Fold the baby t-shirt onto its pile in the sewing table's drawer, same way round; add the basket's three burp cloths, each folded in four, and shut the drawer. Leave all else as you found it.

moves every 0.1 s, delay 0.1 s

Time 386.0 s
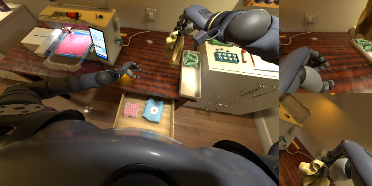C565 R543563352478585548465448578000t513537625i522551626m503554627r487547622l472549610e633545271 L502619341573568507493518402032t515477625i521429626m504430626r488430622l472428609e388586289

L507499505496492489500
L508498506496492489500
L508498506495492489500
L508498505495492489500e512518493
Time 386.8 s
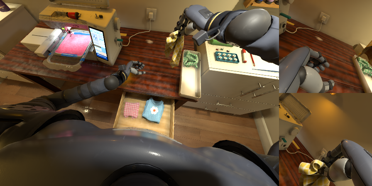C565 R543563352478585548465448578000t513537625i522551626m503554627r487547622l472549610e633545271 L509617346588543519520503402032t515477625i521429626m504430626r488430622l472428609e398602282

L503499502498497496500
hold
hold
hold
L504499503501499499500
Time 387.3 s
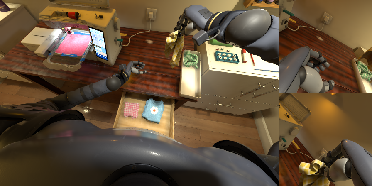C565 R543563352478585548465448578000t513537625i522551626m503554627r487547622l472549610e633545271 L510617347589539522524500403032t515477625i521429626m504430626r488430622l472428609e400606280

L509497506501499498500
L514496509501499497500
L518495511501498496500
L523494515501497495500
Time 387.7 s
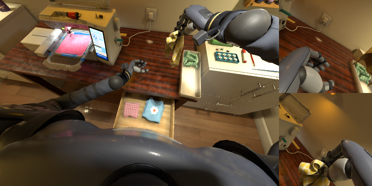C565 R543563352478585548465448578000t513537625i522551626m503554627r487547622l472549610e633545271 L514615350590536523525500403032t515477625i521429626m504430626r488430622l472428609e405609281

L527493517502497494500e532514509
L528492518502497494500
L527492518501496494500
L524493516501497495500
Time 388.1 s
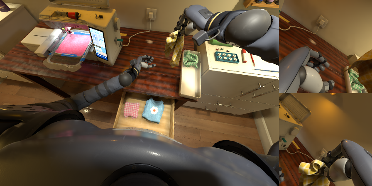C565 R543563352478585548465448578000t513537625i522551626m503554627r487547622l472549610e633545271 L525612357592528528529500404032t515477625i521429626m504430626r488430622l472428609e418615285

L520494512502498496500
L514496509501498497500
L510497507500498497500
hold
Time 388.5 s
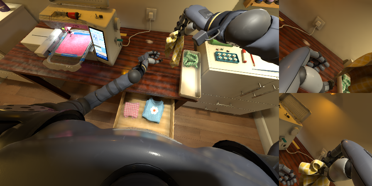C565 R543563352478585548465448578000t513537625i522551626m503554627r487547622l472549610e633545271 L534609364592521532533500405032t515477625i521429626m504430626r488430622l472428609e430618286

hold
hold
L500500500
hold
L504501501
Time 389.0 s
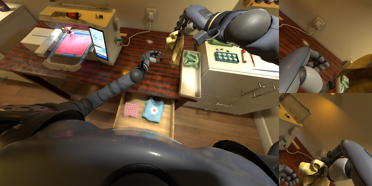C565 R543563352478585548465448578000t513537625i522551626m503554627r487547622l472549610e633545271 L536609365592520533533499406032t515477625i521429626m504430626r488430622l472428609e433619286

L508502503
L512502505e511499506
L516503506e515499507
L517504506e518501505
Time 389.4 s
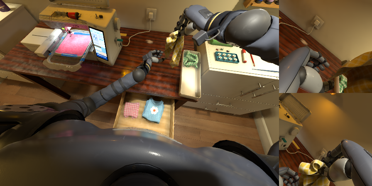C565 R543563352478585548465448578000t513537625i522551626m503554627r487547622l472549610e633545271 L540610366592520533533499406032t515477625i521429626m504430626r488430622l472428609e436619288

L517504506e518501504
L514503505e514500503
L509502503e510499502
L504501502
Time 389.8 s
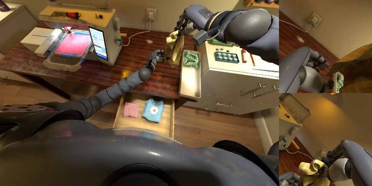C565 R543563352478585548465448578000t513537625i522551626m503554627r487547622l472549610e633545271 L547611369592520533533499406032t515477625i521429626m504430626r488430622l472428609e443619289

hold
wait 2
Lt500493500i500506500m500506500r500505500l500505500
hold
Lt500494500i500506500m500506500r500506500l500505500
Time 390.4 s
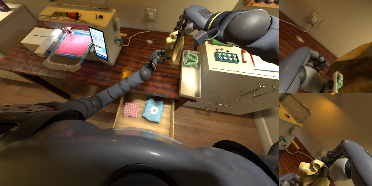C565 R543563352478585548465448578000t513537625i522551626m503554627r487547622l472549610e633545271 L547612369592520533533499406029t515475625i521431626m504431626r488431622l472429609e444619290

R500500500 Lt500495500i500506500m500506500r500506500l500505500
Lt500496500i500506500m500506500r500506500l500505500
Lt500495500i500506500m500506500r500506500l500505500
Lt500495500i500506500m500506500r500506500l500504500
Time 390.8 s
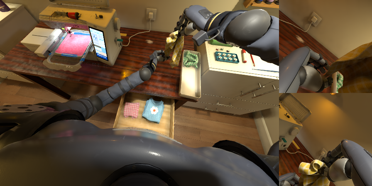C565 R543563352478585548465448578000t513537625i522551626m503554627r487547622l472549610e633545271 L547612369592520533533499406013t515468625i521439626m504440626r488439622l472436609e444619290

Lt500495500i500506500m500506500r500506500l500505500
Lt500495500i500507500m500506500r500506500l500504500
Lt500495500i500507499m500506499r500506500l500505500
Lt500494500i500507498m500506499r500506500l501505500
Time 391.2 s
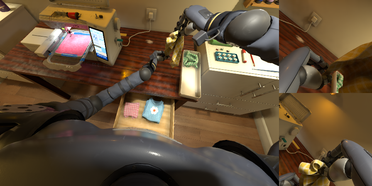C565 R543563352478585548465448578000t513537625i522551626m503554627r487547622l472549610e633545271 L547612369592520533533499406000t515462625i521446626m504447626r488446622l472442609e444619290

Lt500493499r500505499l501505500
Lt500494499i499503499m500501499l500506500
Lt502482493i498510496m501505497l500505500
Lt504469485i498518492m501509495
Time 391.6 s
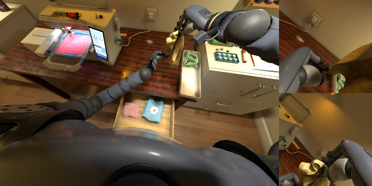C565 R543563352478585548465448578000t513537625i522551626m503554627r487547622l472549610e633545271 L547612369592520533533499406000t515461626i522448626m504450626r488453621l472448609e444619290

Lt506460478i498524489m501512494
hold
Lm501511494
hold
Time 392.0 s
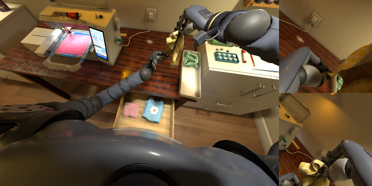C565 R543563352478585548465448578000t513537625i522551626m503554627r487547622l472549610e633545271 L547612369592520533533499406000t515459625i521449626m505451626r488453621l472451609e444619290

hold
hold
hold
R501500500 L497499500501501502500
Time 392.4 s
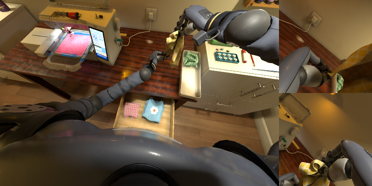C565 R543563352478585548465448578000t513537625i522551626m503554627r487547622l472549610e633545271 L547612369592520533533499406000t515459625i521449626m506451626r488453621l472451609e444619290

R502500499 L494497501502502504500
R502500499 L489495502502503505500
R503500499 L486494502503505507500
R504501499 L483491503504507509500
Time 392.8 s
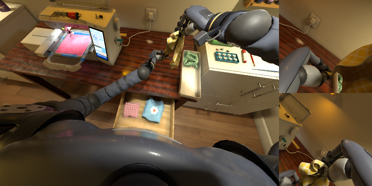C565 R544563352478585548465448578000t513537625i522551626m503554627r487547622l472549610e633545270 L544611370592524531531503405000t515459625i521450626m506451626r488453621l472451609e440617293

R505501499 L481489503504507511500
R505501499 L480488502504507512500
R505502498 L481486502504508512500e468467524
R504503498 L482485501504508512500e470464523
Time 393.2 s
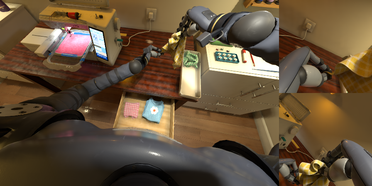C565 R546563351478585548465448578000t513537625i522551626m503554627r487547622l472549610e634546268 L536607370590537523520513403000t515459625i521450626m506451626r488453621l472451609e427607301

R504503498 L483486501504508512500e473465519
R504503498 L484485500504508511500e476465517
R504503498 L486484499505508511500
R504504498 L487483499505508512500
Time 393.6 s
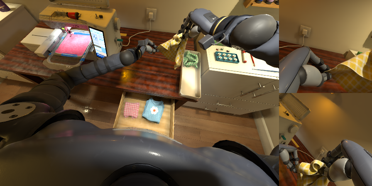C565 R548565351478585548465448578000t513537625i522551626m503554627r487547622l472549610e636546266 L528601370584551516505521402000t515458625i521450626m506451626r488453621l472451609e414592310

R504504498e502498496 L488483499504508512500
R503504498 L490482498504508512500
R503504498 L491482497504508511500
R503505498 L493482497505507511500
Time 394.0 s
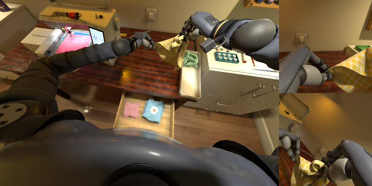C565 R550567350478585548465448578000t513537625i522551626m503554627r487547622l472549610e636546264 L523594369575565510489528405000t515458625i521450626m506451626r488453621l472451609e408576315

R503505499499501501500 L495481496506506511500
R503505499498501503500 L496480495508505511500
R503506498498500504500 L496479495510504510500
R502507497497500505500 L496478493510504509500e497478503
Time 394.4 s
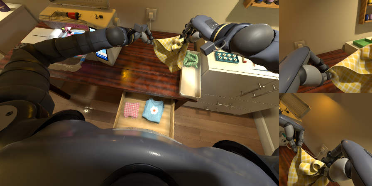C565 R551569349477586546466448579000t513537625i522551626m503554627r487547622l472549610e637548262 L520586368564576510475533409000t515458625i521449626m506451626r488453621l472451609e405565318

R502508497497500505500 L496478492510504509500
R503509498497500505500 L496476492510504509500
R503510498497500505500 L496475491510505509500
R502511497498500504500 L497474491510505510500
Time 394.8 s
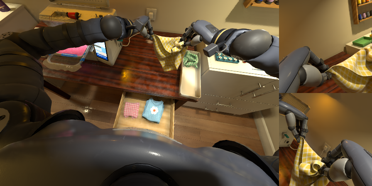C565 R552572348470585543470449581000t513537625i522551626m503554627r487547622l472549610e638549259 L518576365554582519465543417000t515458625i521449626m506451626r488453621l472451609e404556319

R501512496498500504500 L497473491510504510500
R501513496497500505500 L498472489511504509500
R501513497497500505500 L498473489510504509500e500477500
R501511498498500504500 L498476491509503508500
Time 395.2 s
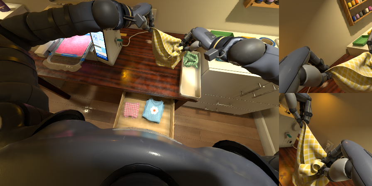C565 R552578346464585539474451583000t513537625i522551626m503554627r487547622l472549610e639552257 L516565361543585530452549427000t515458625i521449626m506451626r488453621l472451609e403547319

R501509498498500503500 L499479492507503506500
R500507498498500502500 L499484494505502505500
R500505499499500502500 L499489496504501504500
R500503499 L500494498
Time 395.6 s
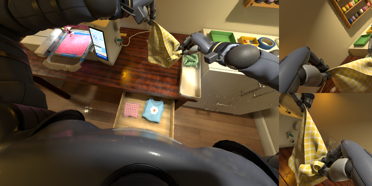C565 R552582346460584536476452585000t513537625i522551626m503554627r487547622l472549610e639554255 L515555358536586537444552435000t515458625i521449626m506451626r488453621l472451609e404539319

L500498499
R500500500
hold
Ri496477489
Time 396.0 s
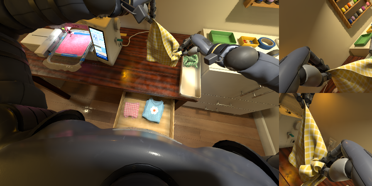C565 R552583345459584536477452585000t513537625i522551626m503554627r487547622l472549610e639554255 L515554357534585539443552436000t515458625i521449626m506451626r488453621l472451609e404538319

Rt505531485i497485493m501492494r500505500l499505500
Rt503507496i499504499m501506498r500513501l498515501
Rt502488499i498518500m501512499r500521500l499520500
Rt502483500i497522501m501513499l501519499
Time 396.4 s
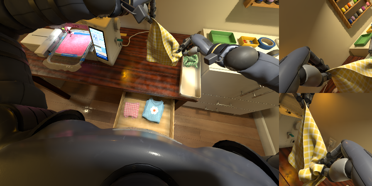C565 R553583345459584536477452585001t513538625i525550626m503557626r487552622l471554610e639554255 L515554357535585539443552436000t515458625i521449626m506451626r488453621l472451609e404538319

Rt501481501i497519499m500513500r501508499l502511499
Rt500492500i499508499m500506500r500506499l502506500
Rt500499500i499501499r500504500l501502500
hold
